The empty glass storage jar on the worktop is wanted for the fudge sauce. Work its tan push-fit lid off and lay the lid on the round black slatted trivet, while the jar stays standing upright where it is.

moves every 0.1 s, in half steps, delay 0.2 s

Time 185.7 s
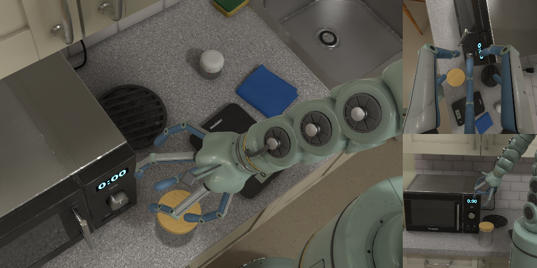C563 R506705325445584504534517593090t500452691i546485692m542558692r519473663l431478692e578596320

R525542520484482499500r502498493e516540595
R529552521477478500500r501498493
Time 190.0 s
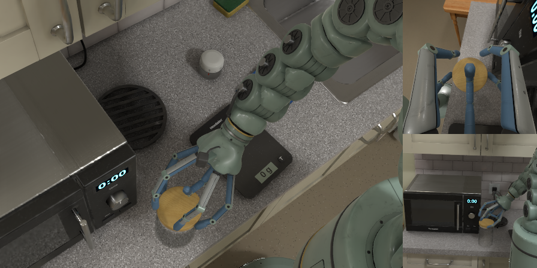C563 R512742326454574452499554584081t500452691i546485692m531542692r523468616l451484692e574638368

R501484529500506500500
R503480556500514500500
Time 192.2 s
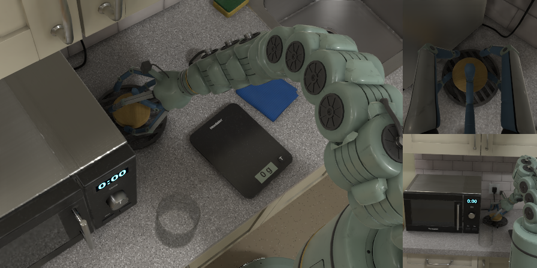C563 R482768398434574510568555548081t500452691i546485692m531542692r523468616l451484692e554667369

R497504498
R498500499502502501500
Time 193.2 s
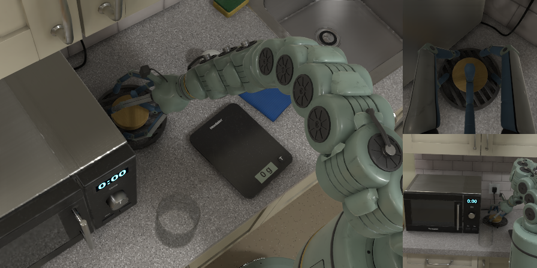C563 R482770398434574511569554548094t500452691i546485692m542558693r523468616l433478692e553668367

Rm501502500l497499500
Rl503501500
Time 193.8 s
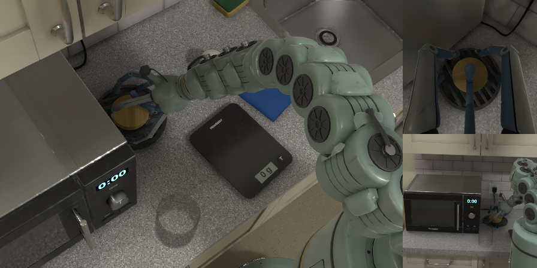C563 R482770398434574511569554548097t500452691i546485692m545562692r523468616l427476691e553668367

R503486499
R506466499
R514440497
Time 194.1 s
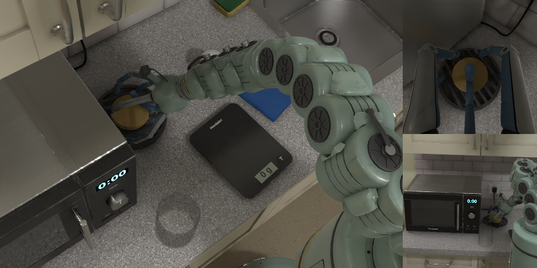C563 R482770398434574511569554548097t500452691i546485692m545562692r523468616l427476691e554668367

R523424498
R533410497498498499500
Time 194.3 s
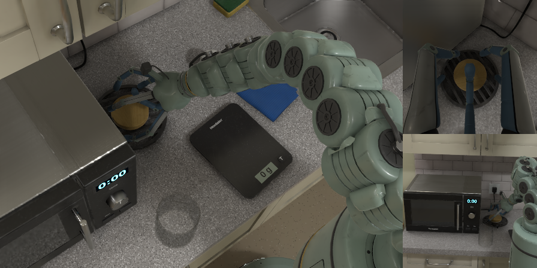C563 R484764398434574512569554548097t500452691i546485692m545562692r523468616l427476691e558662369

R542412498
R541424495
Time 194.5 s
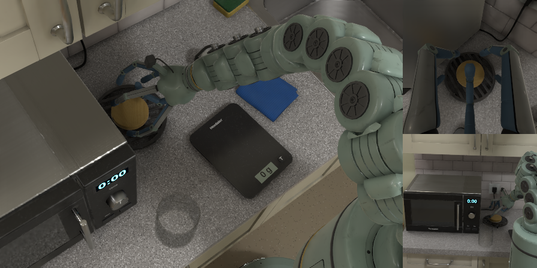C563 R486755397433574512569554548097t500452691i546485692m545562692r523468616l427476691e564654371

R535442496
R522466499
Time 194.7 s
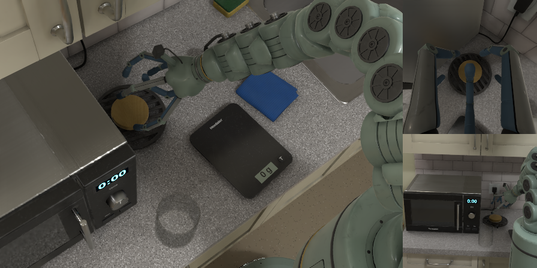C563 R491746396434574511569554548097t500452691i546485692m545562692r523468616l427476691e571646373

hold
hold
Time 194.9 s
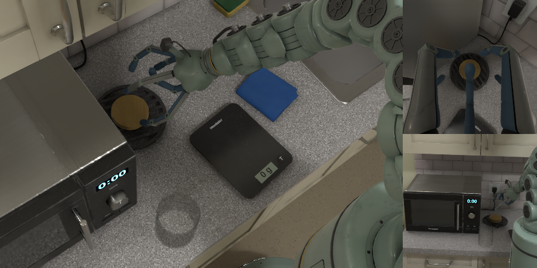C563 R493742396434574511569554548097t500452691i546485692m545562692r523468616l427476691e574642373

hold
R501500498500500500500
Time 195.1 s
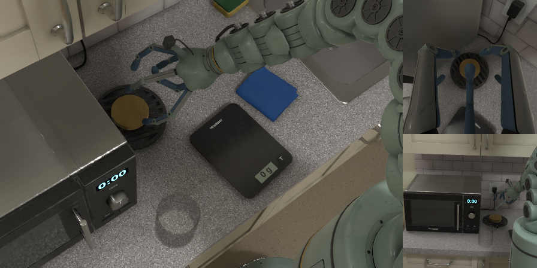C563 R493742396434574511569554548097t500452691i546485692m545562692r523468616l427476691e574642373

hold
hold
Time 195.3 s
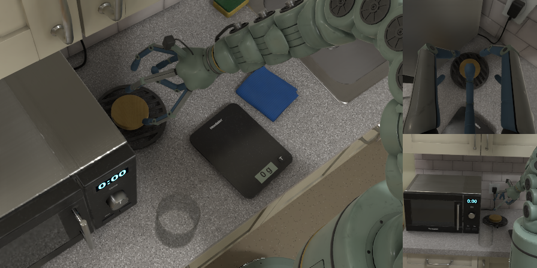C563 R494742396434574511569554548097t500452691i546485692m545562692r523468616l427476691e574642373

hold
hold
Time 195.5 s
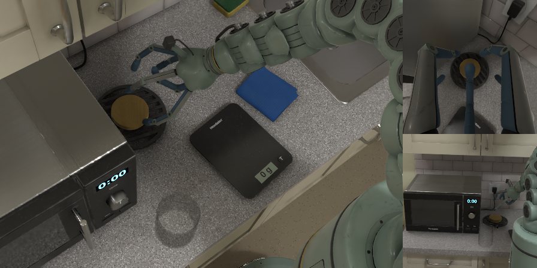C563 R494742396434574511569554548097t500452691i546485692m545562692r523468616l427476691e574642373

hold
hold
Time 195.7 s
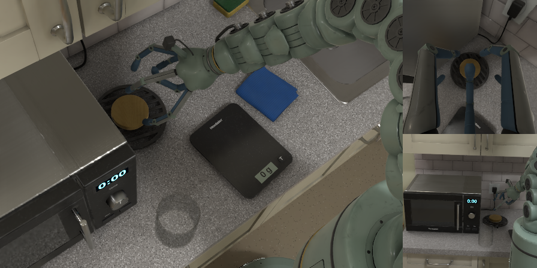C563 R494742396434574511569554548097t500452691i546485692m545562692r523468616l427476691e574642373

hold
hold
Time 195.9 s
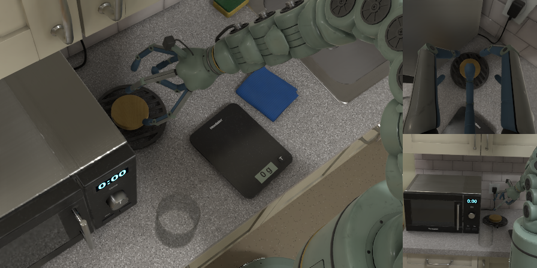C563 R494742396434574511569554548097t500452691i546485692m545562692r523468616l427476691e574642373

hold
hold
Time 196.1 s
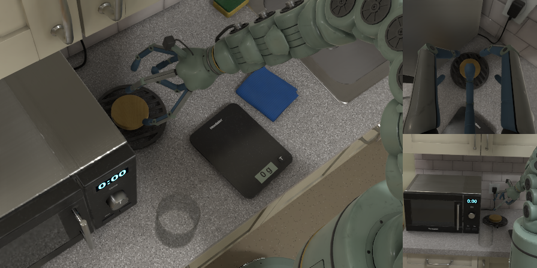C563 R494742396434574511569554548097t500452691i546485692m545562692r523468616l427476691e574642373

done
